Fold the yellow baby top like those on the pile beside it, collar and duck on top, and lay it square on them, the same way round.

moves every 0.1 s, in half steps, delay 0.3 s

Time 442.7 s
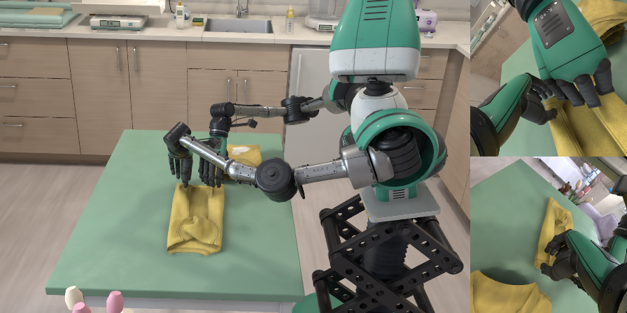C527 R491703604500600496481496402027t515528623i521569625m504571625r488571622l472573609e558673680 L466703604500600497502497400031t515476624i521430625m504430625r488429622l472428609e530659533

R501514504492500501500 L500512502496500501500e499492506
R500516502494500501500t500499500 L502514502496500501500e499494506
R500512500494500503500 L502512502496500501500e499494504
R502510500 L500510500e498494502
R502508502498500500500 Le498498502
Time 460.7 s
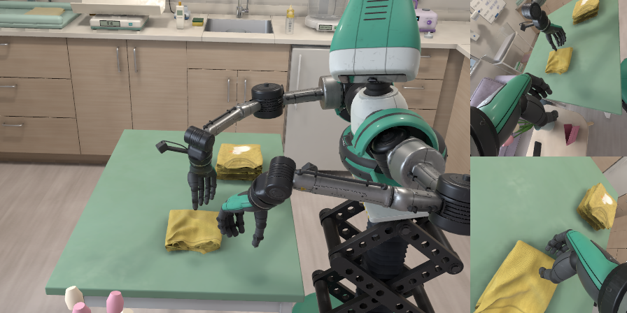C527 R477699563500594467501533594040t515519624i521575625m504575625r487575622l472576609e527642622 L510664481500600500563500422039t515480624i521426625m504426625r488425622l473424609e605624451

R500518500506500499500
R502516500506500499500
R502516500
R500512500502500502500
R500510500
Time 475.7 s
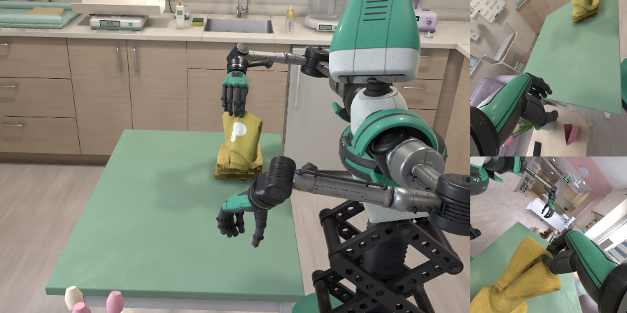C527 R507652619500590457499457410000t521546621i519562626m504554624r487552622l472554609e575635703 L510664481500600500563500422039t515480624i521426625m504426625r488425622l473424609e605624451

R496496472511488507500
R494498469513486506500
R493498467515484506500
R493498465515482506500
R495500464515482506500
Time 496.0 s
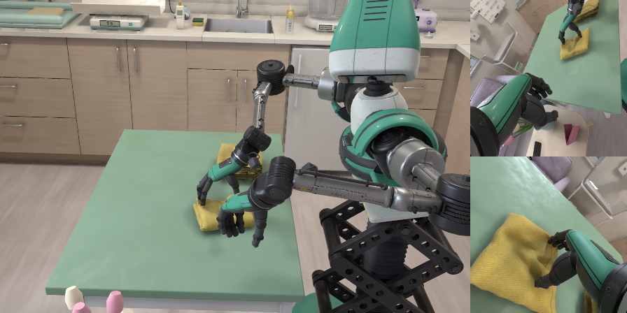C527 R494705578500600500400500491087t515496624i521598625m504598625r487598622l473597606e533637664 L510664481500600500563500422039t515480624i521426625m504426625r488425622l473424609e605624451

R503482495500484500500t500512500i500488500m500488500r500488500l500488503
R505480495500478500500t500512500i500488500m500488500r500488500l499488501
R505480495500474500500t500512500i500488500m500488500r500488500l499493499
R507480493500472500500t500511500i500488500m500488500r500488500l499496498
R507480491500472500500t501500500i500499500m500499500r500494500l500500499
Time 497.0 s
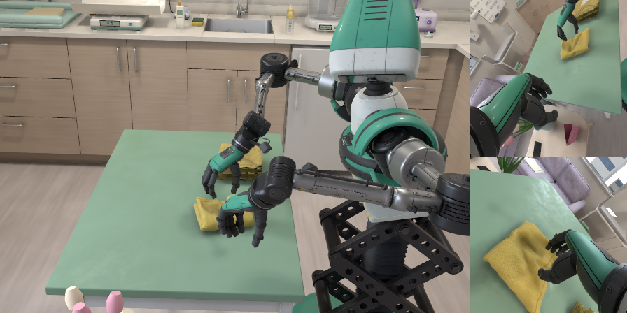C527 R497695575500600500410500456042t515519624i521575625m504576625r487575622l472577609e536632669 L510664480500600500563500422039t515480624i521426625m504426625r488425622l473424609e605624451

R514484484500470500500t500502500i500498500m500499500
R516486482500470500500t499494501i500503501
R517488479498470500500i500505501
R517490479498470500500
R517490479500470500500e497492494
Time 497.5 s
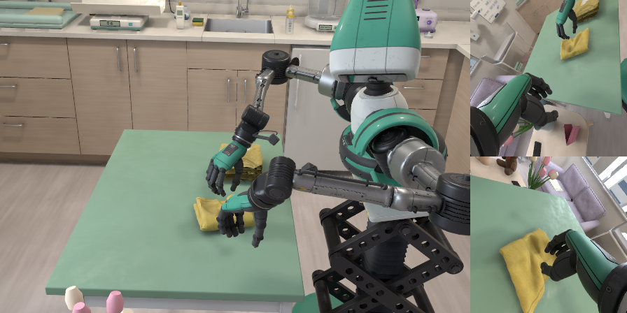C527 R501691570500600500426500433032t515525624i521571625m504573625r487574622l472576609e536630670 L510664481500600500563500422039t515480624i521426625m504426625r488425622l473424609e605624451

R517492479500470500500e494492489
R517494479500470500500e494498489
R517494479500470500500e494502489
R517494479498470500500e494502487
R518498481500470498500e494504489
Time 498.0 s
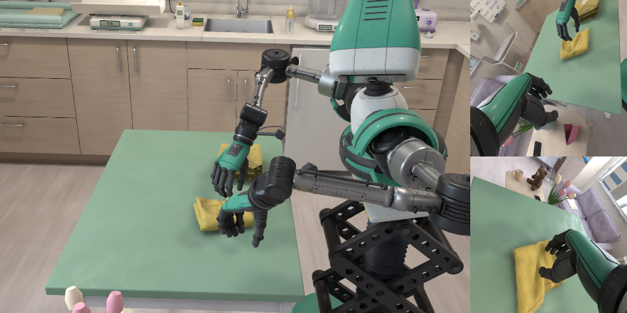C527 R505689565500600500445500416038t514520624i521573625m504573625r487574622l472576609e535629669 L510665480500600500563500422039t515480624i521426625m504426625r488425622l473424609e605624451

R516498482500472498500
R514498482500472500500
R514502484500472500500
R512500486500474500500
R510500486498474500500
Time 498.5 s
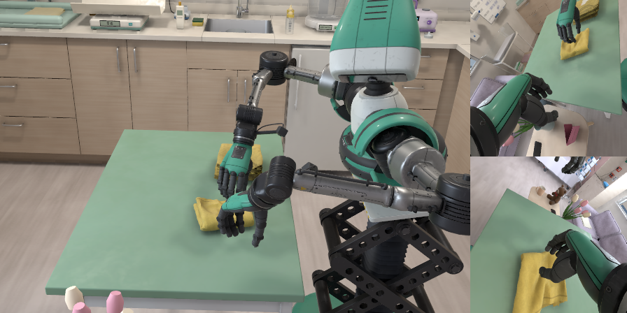C527 R509688559500600500473500404038t514520624i521573625m504573625r487574622l472576609e533630665 L510664481500600500563500422039t515480624i521426625m504426625r488425622l473424609e605624451

R510500486498474500500
R509502489500476500500
R507502491500476500500
R505502493500478500500
R503502495500488500500
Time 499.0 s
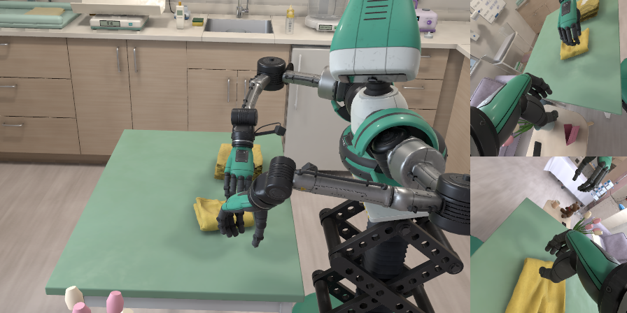C527 R512689556500600500497500400038t514520624i521573625m504573625r487574622l472576609e532634661 L510664481500600500563500422039t515480624i521426625m504426625r488425622l473424609e605624451

R502500498500496500500
hold
hold
Rt501503500i500497500m500498500r500497500l500497500 L492500515500502500500t500497500i500502500m500503500r500503500l500502500
R500502502502500500500t501505500i500498500m500499500 L484502532502504502500t501495500m500501500r500504500l500504500
R500506502504500501500t501513498i500494499m500497500 L478506543502506502500t501486497i500506499m500503499l500503500
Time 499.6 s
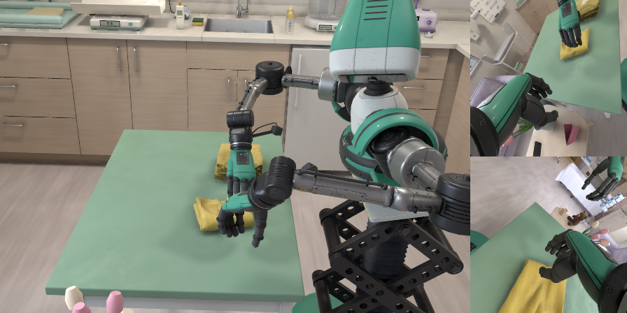C527 R513689554500600500507500400038t514520624i521573625m504573625r487574622l472576609e531636659 L510664481500600500563500422039t515480624i521426625m504426625r488425622l473424609e605624451

R500506500504498501500t500502500i500499500m500499500 L475508550502508502500t500499500i499500500m500501500
R502506498t500497500m500499500 L472508558504508501500t500493499i500504500m500503500
R500506500504498499500e497492494 L471510565505508503500t500506502i500500501m500501501
R500508502504498501500 L469514571505510503500t500505501
R500508500504498501500 L470518575505512503500
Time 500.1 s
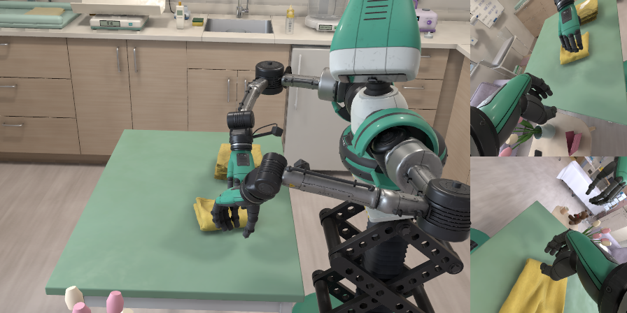C527 R513690555500600502508502400027t515528624i521569625m504571625r487571622l472573609e531636658 L505666491499600502559502419028t515472623i521429625m504429625r488429622l472427609e596629450

R502506500504500501500 L470520579505512503500t500502500
R502508500506500501500 L470524579505510503500
R502508500506498501500 L472528578505510503500
R502508500504498501500 L474530578505512503500e446536518
R500508502504498501500 L476534576505512503500e446532522
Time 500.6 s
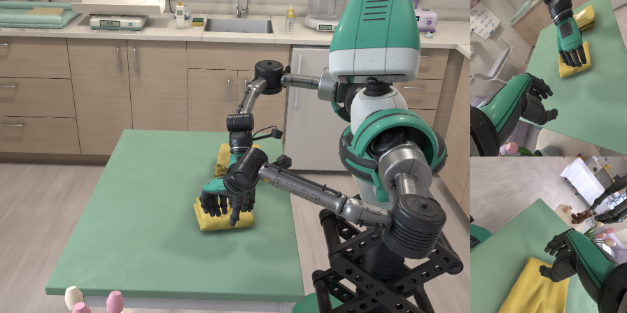C527 R513692555499600506509506401032t515523624i521570625m504571625r487571622l472573609e530635657 L498670508498600506551506414032t515477625i521430626m504430626r488429622l472427609e585638451

R502510502506498501500 L478534574505512503500
R502510500506498501500 L481538567506512503500
R500508498504498501500 L482540561506512503500
R500508500504498501500 L485540555505512503500
R502508502504498501500 L488540548505510503500
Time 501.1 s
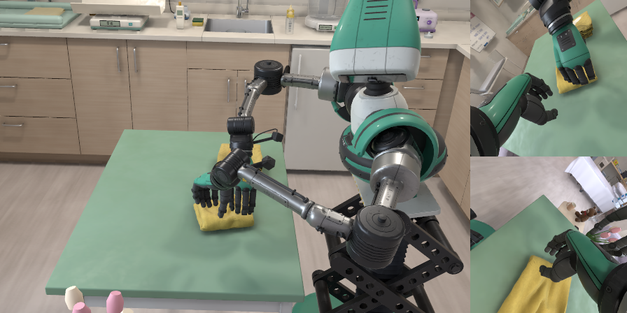C527 R513695555498599511511512401032t515523624i521570625m504571625r487571622l472573609e529634654 L491679531497599511541511409032t515477625i521430626m504430626r488429622l472427609e567650458

R502506500504498501500 L494540541505510503500
R502506500504498501500 L494540533505510503500
R502506500504500501500 L495538525503508504500
R500506500504500501500 L497536521502506502500
R500504500 L498530516504506501500
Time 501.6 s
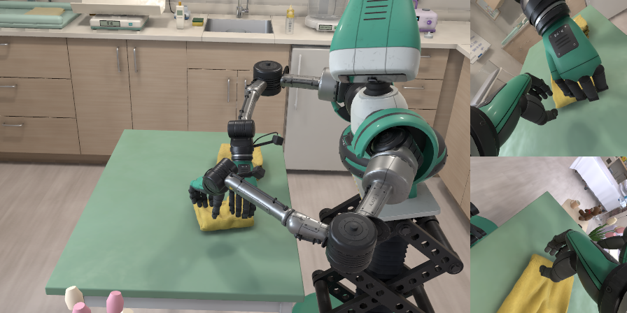C527 R513697555497599515513515402032t515523624i521570625m504571625r487571622l472573609e529634652 L488691545496599516531516406032t515477625i521430626m504430626r488429622l472427609e560658464

R500504500502498500500 L499524510504506501500
L501514504
R502500500 L500504502
hold
hold
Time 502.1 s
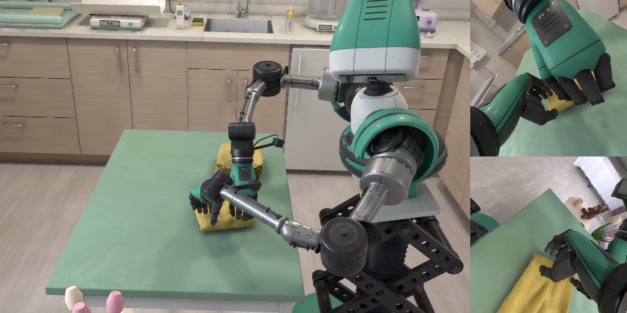C527 R513699555496598518513518403032t515523624i521570625m504571625r487571622l472573609e528634651 L487699549496598519525519405032t515477625i521430626m504430626r488429622l472427609e559662467

R500504500 L500504500
R500510500 L500510500
R500516500 L500516500
R500518500 L500518500e500498500
R502520500 L500518500
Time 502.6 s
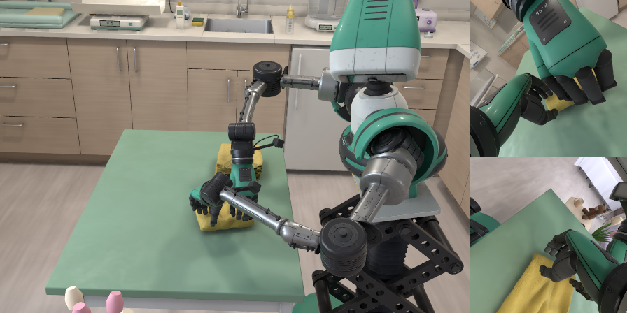C527 R513699555496598518514518403032t515523624i521570625m504571625r487571622l472573609e528634651 L487699549495598519525520405032t515477625i521430626m504430626r488429622l472427609e559662467

R502520500 L500518500
R500522500 L502520500
R500520500 L500518500
R500516500 L500516500
R500512500 L500514500
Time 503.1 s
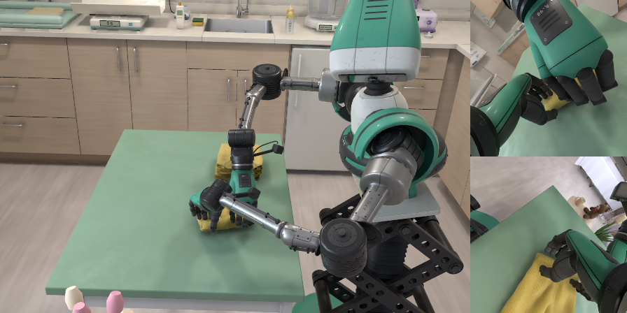C527 R514704555496598518514518403032t515523624i521570625m504571625r487571622l472573609e528637650 L487704549495598519525520405032t515477625i521430626m504430626r488429622l472427609e560663467

Li500499500
hold
Lt500501500
Li500500499m500500499
L500512500
